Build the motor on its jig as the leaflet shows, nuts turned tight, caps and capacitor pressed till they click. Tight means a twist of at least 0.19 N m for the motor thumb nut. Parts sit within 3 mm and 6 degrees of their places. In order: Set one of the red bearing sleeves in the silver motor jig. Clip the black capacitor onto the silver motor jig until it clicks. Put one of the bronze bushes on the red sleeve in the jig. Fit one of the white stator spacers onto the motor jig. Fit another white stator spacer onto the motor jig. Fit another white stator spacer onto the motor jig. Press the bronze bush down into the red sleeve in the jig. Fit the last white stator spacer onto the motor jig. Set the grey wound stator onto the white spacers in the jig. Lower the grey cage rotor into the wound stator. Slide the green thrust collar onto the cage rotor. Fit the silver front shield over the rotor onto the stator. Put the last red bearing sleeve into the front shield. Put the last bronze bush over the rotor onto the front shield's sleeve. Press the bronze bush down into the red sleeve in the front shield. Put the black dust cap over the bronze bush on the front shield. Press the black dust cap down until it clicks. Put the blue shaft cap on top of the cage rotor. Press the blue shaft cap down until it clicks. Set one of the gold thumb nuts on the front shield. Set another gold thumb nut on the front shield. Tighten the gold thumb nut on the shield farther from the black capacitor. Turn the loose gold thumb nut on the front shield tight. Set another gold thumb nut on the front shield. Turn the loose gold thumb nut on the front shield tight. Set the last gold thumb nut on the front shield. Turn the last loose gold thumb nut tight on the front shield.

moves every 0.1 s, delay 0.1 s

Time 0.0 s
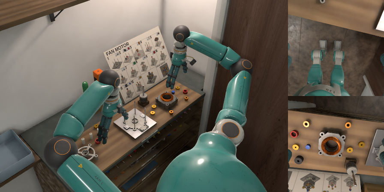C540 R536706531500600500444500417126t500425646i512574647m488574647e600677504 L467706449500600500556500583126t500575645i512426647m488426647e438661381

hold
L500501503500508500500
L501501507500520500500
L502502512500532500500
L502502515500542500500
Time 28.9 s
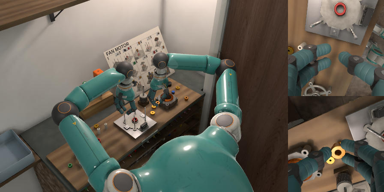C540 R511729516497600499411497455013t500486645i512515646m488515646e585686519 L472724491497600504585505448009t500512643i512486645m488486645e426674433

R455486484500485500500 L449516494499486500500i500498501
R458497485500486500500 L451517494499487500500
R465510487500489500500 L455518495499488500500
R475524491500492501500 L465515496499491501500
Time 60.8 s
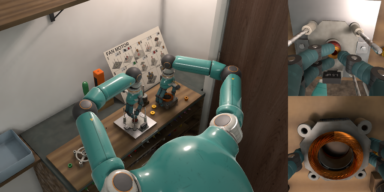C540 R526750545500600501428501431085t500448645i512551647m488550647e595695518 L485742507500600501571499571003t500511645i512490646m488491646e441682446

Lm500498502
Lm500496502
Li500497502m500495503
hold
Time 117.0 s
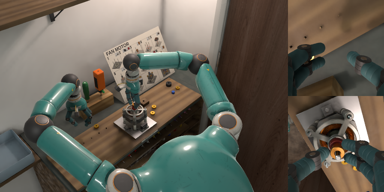C540 R484722505501600504456497590020t500481646i512517647m488520647e555677516 L423736487504600501402504482031t500525645i512476647m488476647e411671413

R506496485t500499500m500499500
R505502489m500499500
R502506496
R500511499
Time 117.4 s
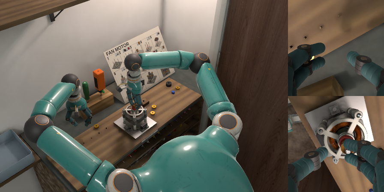C540 R486721500501600504456497590023t500480646i512519647m488520647e556676516 L423736487504600501402504482031t500525645i512476647m488476647e411670413

R499514500e501503501
R500517500
R500519499i500502501m500501501
R500518499i500503502m500502502
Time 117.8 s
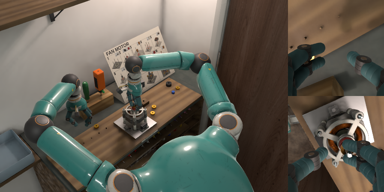C540 R486723500500600505456495590020t500480646i512517645m488517645e557676516 L423736487504600501402504482031t500525645i512476647m488476647e411671413

Ri500505503m500503503
Rm500504503
Ri500507504m500505504
R500513500m500506504
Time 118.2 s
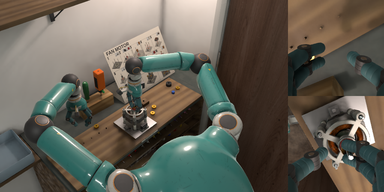C540 R486724500500600505456495590019t500480646i512515645m488517645e557676516 L423736487504600501402504482031t500525645i512476647m488476647e411671413

Ri500509503m500506504
Ri500510503m500506504
Ri500511503m500507504
Ri500512504m500507505
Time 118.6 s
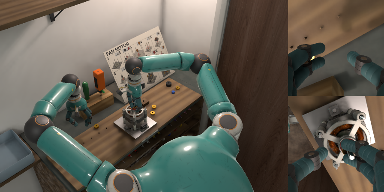C540 R486724500500600506456495590020t500480646i512516646m488518645e557676516 L423736486504600501402504482031t500525645i512476647m488476647e411671413

Rm500507505
Ri500513504m500507505
Ri500513503m500507505
Ri500513503m500507505
Ri500514503
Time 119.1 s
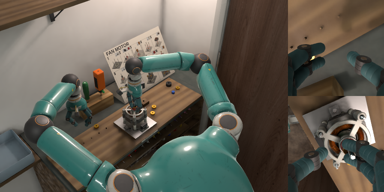C540 R486724500500600506456495590021t500480646i512517646m488519646e557676516 L423736486503600501402504482031t500525645i512476647m488476647e411671413

Rm500508504
hold
Ri500513503
hold
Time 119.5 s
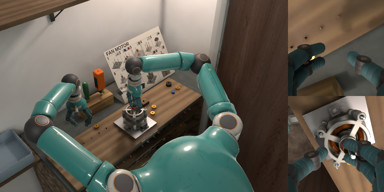C540 R486724500499600506456495590022t500480646i512519647m488519647e557676516 L423736486503600501402504482031t500525645i512476647m488476647e411671413

hold
R499507502
R499499502
R499494502i500512502
R499489501 L500500501
